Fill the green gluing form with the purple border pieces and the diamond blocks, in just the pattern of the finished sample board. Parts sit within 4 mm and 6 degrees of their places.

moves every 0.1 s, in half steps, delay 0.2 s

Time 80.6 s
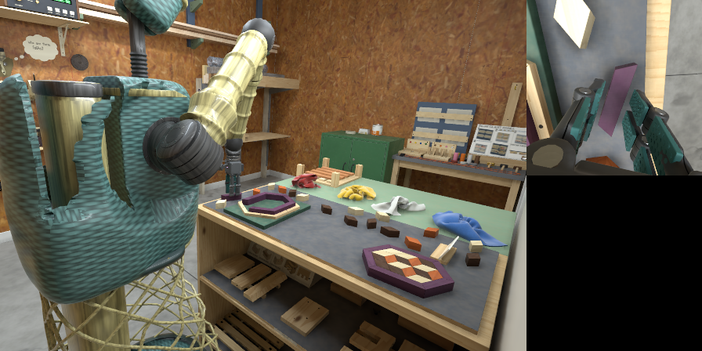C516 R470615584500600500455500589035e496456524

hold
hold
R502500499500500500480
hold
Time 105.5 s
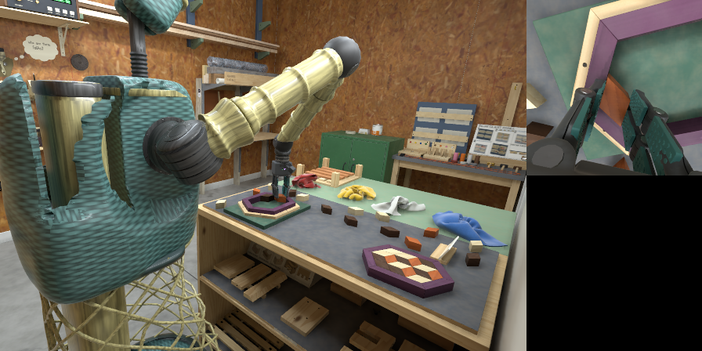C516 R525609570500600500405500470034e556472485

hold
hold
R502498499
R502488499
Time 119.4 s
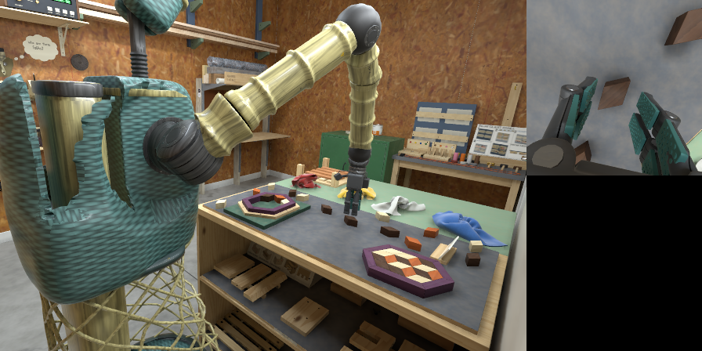C516 R595608526500600500545500589054e558458457

R501506497
R501516497
R501526497500502500492
R502532499
R502528499
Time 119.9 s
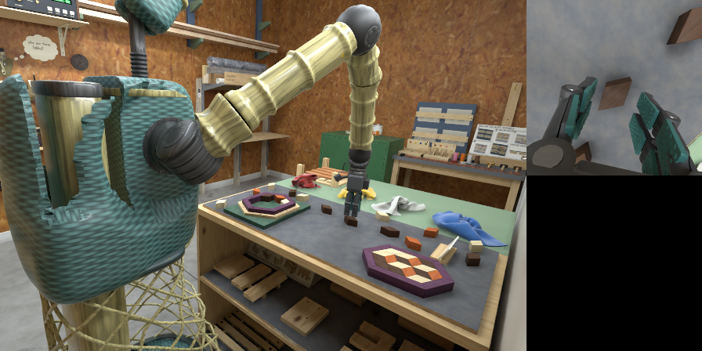C516 R596610526500600500545500589054e559460459

R500518500
R498506501
hold
hold
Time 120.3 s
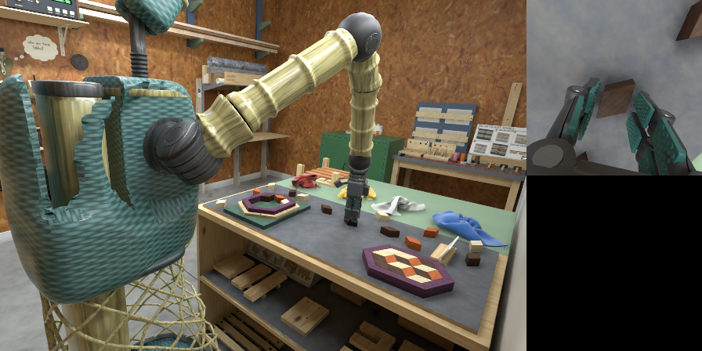C516 R596615526500600500546500589046e560463461

R500500500500500500482
hold
hold
hold
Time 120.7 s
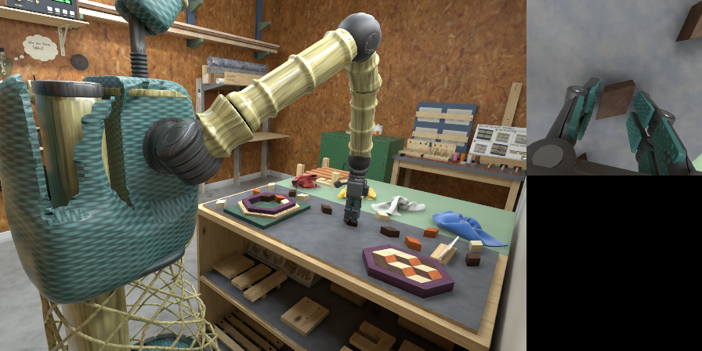C516 R596616526500600500546500589033e560463461

R498496501
R498478501500500500493e496490487
R498458501500500500504e491478476
R499444498e487472473
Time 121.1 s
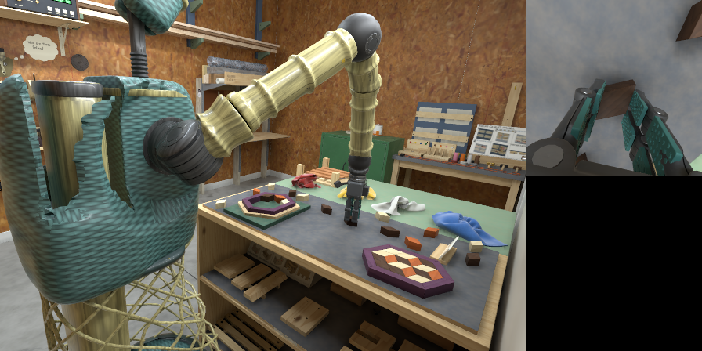C516 R596613526500600500546500589034e560462460

R499446498e486472476
R500466500e490482485
Re496496495
R501500502
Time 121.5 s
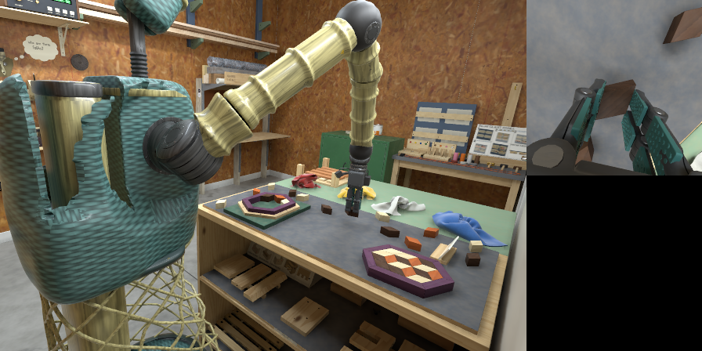C516 R596604526500600500546500589034e557456455

hold
hold
hold
hold
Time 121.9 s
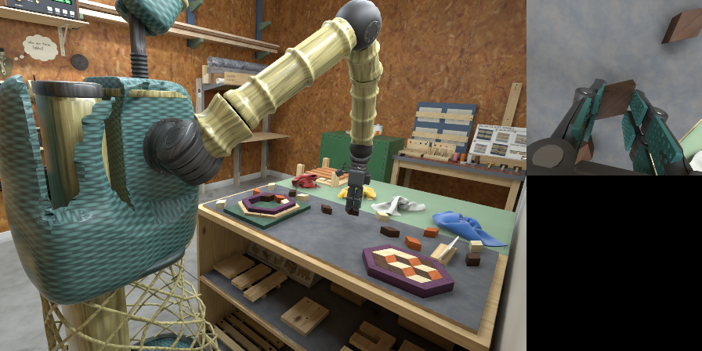C516 R596604526500600500546500589034e557457455

R494490501500496500500
R483480502500492500500
R456476506500484500500
R427480509500476500500e477470498
R404486513500464500500e475470503
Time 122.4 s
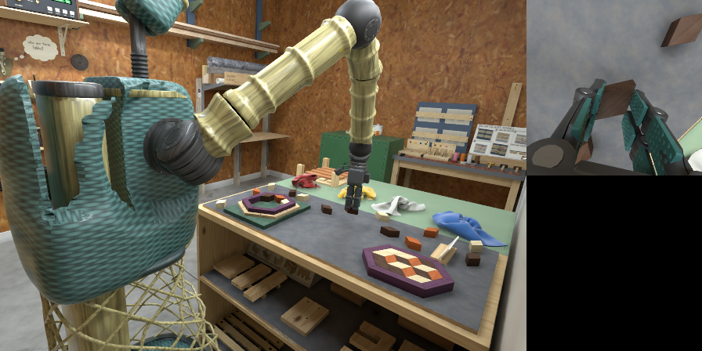C516 R593601526500600500542500591034e555454454

R390494515500454500500e475476508
R388498516500448500500e478480510
R388500516498444501500e482484513
R390500515499442503500e485488514
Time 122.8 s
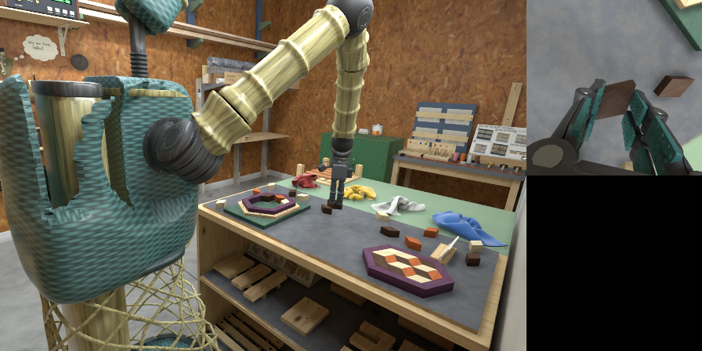C516 R572599529501600500514500599034e549448456

R390500515499440503500e484490517
R388498516501440502500e484492521
R388500516501442502500e482492527
R387500514498446501500e479494535
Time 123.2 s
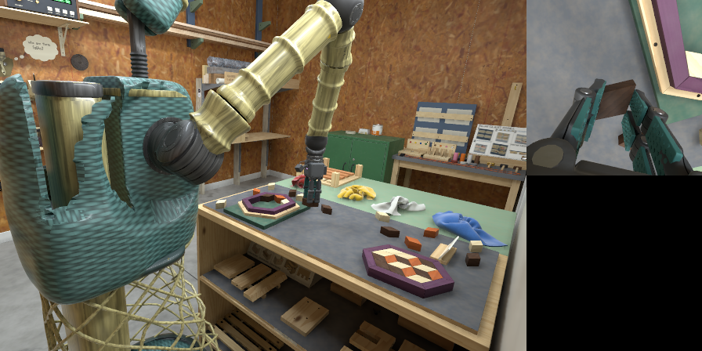C516 R548599533500600500470500595034e544445461

R388502516498450501500e477494540
R399504516501460502500e474496543
R415508512501470502500e474498543
R444514507499482503500
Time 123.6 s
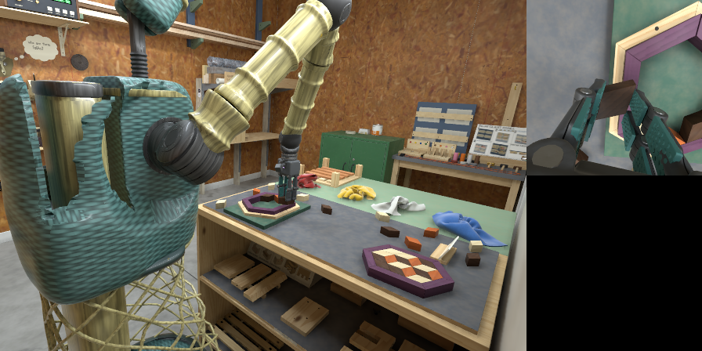C516 R524599536501600500436501576034e538442470

R469516504501490502500
R486510502501496502500
hold
hold
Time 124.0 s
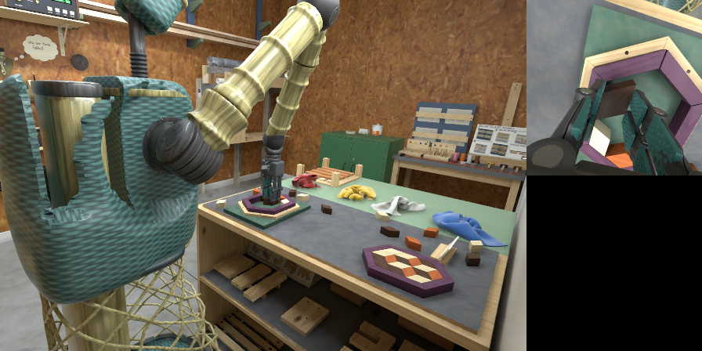C516 R513602538500600500426500568034e535443476

hold
hold
hold
R502500499
R504500498
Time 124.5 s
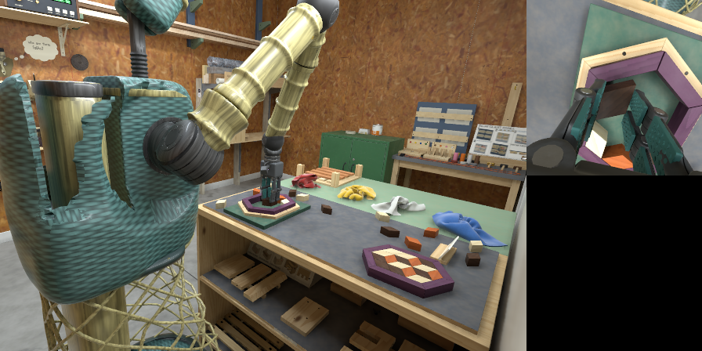C516 R512602538500600500426500568034e535443476

hold
hold
hold
R498512501
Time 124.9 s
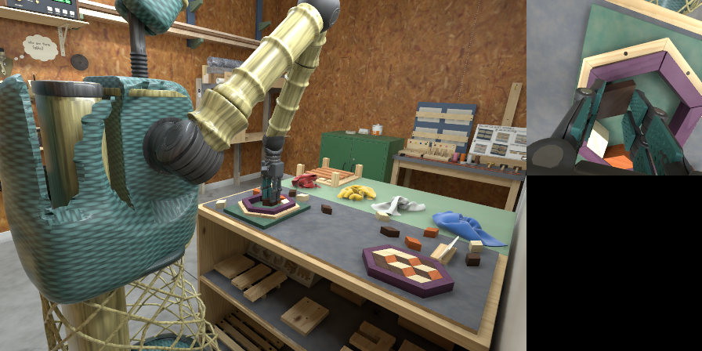C516 R513602538500600500426500568034e535443476

R500524500
R501528502
R501522502
R500516496
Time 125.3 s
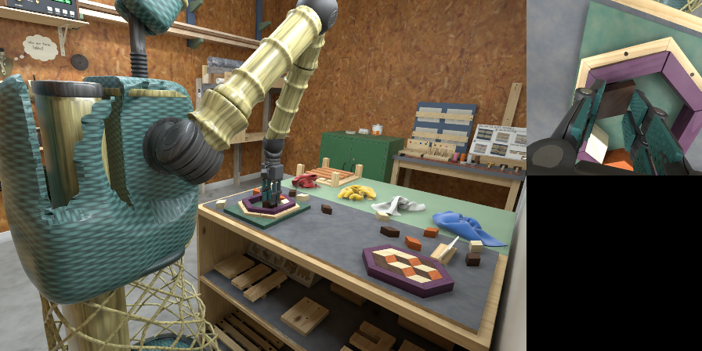C516 R513606538500600500426500568034e535445480

R500510491
R500506491
hold
R500500500
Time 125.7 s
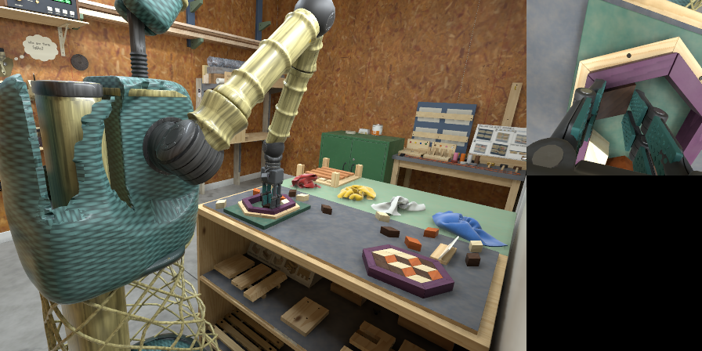C516 R513608537500600500427500568034e534445482

R498500501
Re503504501
R498500501500500500516
hold
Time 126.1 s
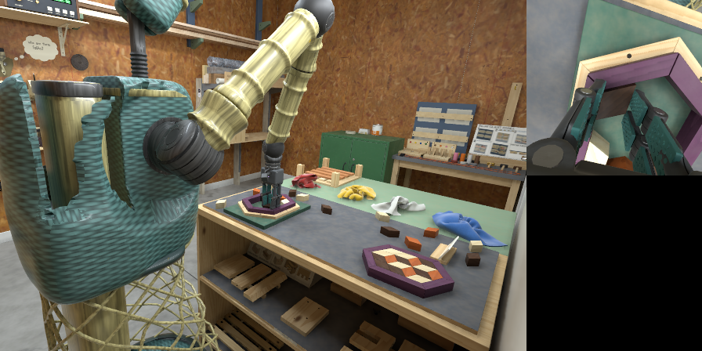C516 R513609537500600500426500568034e534445483

hold
hold
R500498500
R500488500
